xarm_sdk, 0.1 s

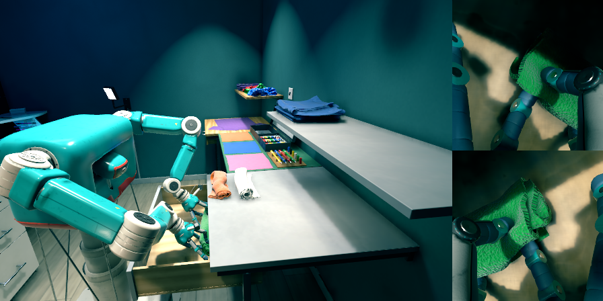R 437 -46 637, 62 8 -78, -72 -35 -61, 9, tips 0 -26 123, 75 0 122, 0 -3 121, -76 0 122. L 418 163 636, 62 5 -78, 78 -18 60, 5, tips 0 25 123, 81 0 120, 0 6 120, -75 0 122. Base. Camera 580 -791 1298, -4 94 -33, 100 3 -3
right.set_servo_cartesian([437.1, -46.4, 636.7, -142.0, -9.3, -71.3])
right.set_gripper_position(58)
right.move_thumb(0.0, -25.5, 122.8)
right.move_index(75.1, 0.0, 121.8)
right.move_middle(0.0, -3.5, 121.4)
right.move_ring(-75.5, 0.0, 121.7)
left.set_servo_cartesian([418.1, 163.2, 636.3, 142.6, -8.9, 83.5])
left.set_gripper_position(37)
left.move_thumb(0.0, 25.1, 122.9)
left.move_index(81.4, 0.0, 119.8)
left.move_middle(0.0, 6.2, 119.7)
left.move_ring(-74.5, 0.0, 122.2)
base.move(0.0, 0.0, 0.0)

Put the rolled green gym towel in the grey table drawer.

right.set_servo_cartesian([437.7, -47.6, 639.0, -143.1, -9.4, -71.1])
right.set_gripper_position(0)
right.move_thumb(0.0, -9.0, 114.8)
right.move_index(84.2, 0.0, 117.3)
right.move_middle(0.0, -10.4, 108.9)
right.move_ring(-84.0, 0.0, 117.7)
left.set_servo_cartesian([415.3, 164.1, 636.3, 143.9, -9.9, 83.3])
left.set_gripper_position(0)
left.move_thumb(0.0, 9.1, 114.9)
left.move_index(90.9, 0.0, 113.8)
left.move_middle(0.0, 10.2, 109.7)
left.move_ring(-83.7, 0.0, 117.2)
base.move(-0.1, 0.0, 0.0)
